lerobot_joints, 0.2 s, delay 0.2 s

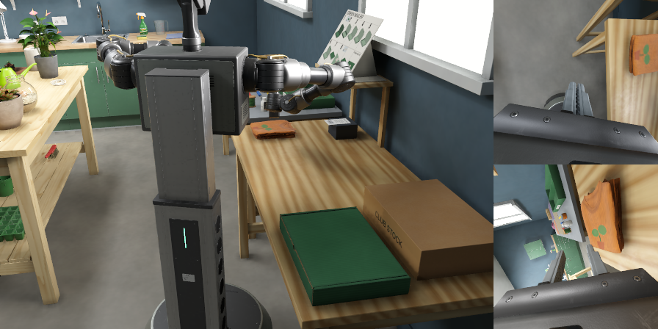R joints 80 42 -123 118 31 -63 -11, 611 -192 1004, 90 17 -39, -38 -9 -92, 41. L joints 95 40 -97 113 -69 -12 -16, 553 213 1022, 32 -18 -93, 2 -98 20, 3. Torso joints 801. Base. Camera -1478 -505 1658, 89 19 -41, 20 -98 -2
{"right_j1.pos": 79.7, "right_j2.pos": 42.0, "right_j3.pos": -123.0, "right_j4.pos": 118.5, "right_j5.pos": 31.0, "right_j6.pos": -62.9, "right_j7.pos": -11.0, "right_grip.pos": 37, "left_j1.pos": 95.0, "left_j2.pos": 40.3, "left_j3.pos": -96.8, "left_j4.pos": 112.9, "left_j5.pos": -69.2, "left_j6.pos": -12.3, "left_j7.pos": -15.8, "left_grip.pos": 3, "t1.pos": 800.7, "forward.pos": 0.0, "left.pos": 0.0, "turn_left.pos": 0.0}

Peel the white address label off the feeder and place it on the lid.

{"right_j1.pos": 71.7, "right_j2.pos": 47.4, "right_j3.pos": -120.9, "right_j4.pos": 114.4, "right_j5.pos": 47.3, "right_j6.pos": -56.6, "right_j7.pos": -25.5, "right_grip.pos": 37, "left_j1.pos": 95.0, "left_j2.pos": 40.2, "left_j3.pos": -96.8, "left_j4.pos": 112.9, "left_j5.pos": -69.2, "left_j6.pos": -12.3, "left_j7.pos": -15.7, "left_grip.pos": 6, "t1.pos": 801.2, "forward.pos": 0.2, "left.pos": 0.0, "turn_left.pos": 0.0}
